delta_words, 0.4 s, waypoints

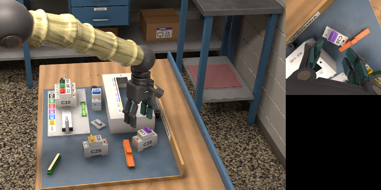R 20 922 1251, -1 100 -1, -71 -1 -70, 65. Camera 1050, 2 55 83, 100 -4 0

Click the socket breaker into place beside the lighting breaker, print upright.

R right 20 down 7 near 14 cw 10 tipright 1
